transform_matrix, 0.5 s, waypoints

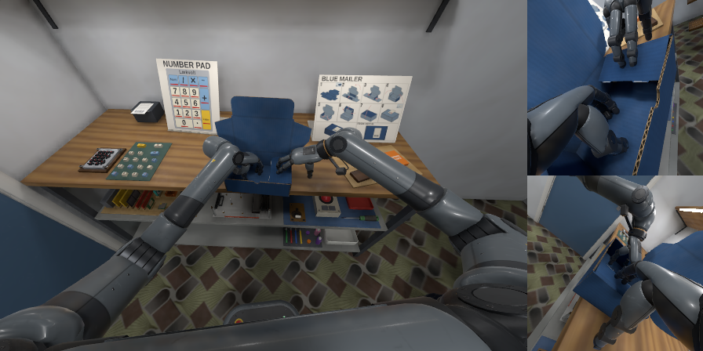R 557 -170 931, 16 11 -98, 24 96 15, 96, tips 17 -13 122, 29 108 123, 6 110 125, -13 40 67. L 604 -8 879, -4 -5 -100, -61 79 -2, 47, tips 17 -15 123, 26 -78 125, 6 -79 124, -13 -40 67. Base. Head -6 49. Camera 123 -7 1433, 65 -7 -76, -10 -100 0
right matrix: -0.956 0.243 0.163 0.557 0.263 0.958 0.115 -0.170 -0.128 0.153 -0.980 0.931; gripper: 0.096; thumb: 0.017 -0.013 0.122; index: 0.029 0.108 0.123; middle: 0.006 0.110 0.125; ring: -0.013 0.040 0.067
left matrix: -0.794 -0.607 -0.035 0.604 -0.605 0.794 -0.050 -0.008 0.058 -0.018 -0.998 0.879; gripper: 0.047; thumb: 0.017 -0.015 0.123; index: 0.026 -0.078 0.125; middle: 0.006 -0.079 0.124; ring: -0.013 -0.040 0.067
base: 0.000 0.000 0.000
head: -0.100 0.862

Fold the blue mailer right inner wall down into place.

right matrix: -0.946 0.247 0.208 0.557 0.223 0.965 -0.135 -0.182 -0.234 -0.082 -0.969 0.920; index: 0.029 0.105 0.124; middle: 0.006 0.107 0.125; ring: -0.013 0.040 0.066
left matrix: -0.792 -0.607 -0.062 0.603 -0.606 0.795 -0.041 -0.006 0.074 0.005 -0.997 0.863; gripper: 0.057; thumb: 0.016 -0.010 0.124; index: 0.026 -0.078 0.124; middle: 0.006 -0.089 0.127
base: 0.000 0.000 -0.001
head: -0.102 0.862
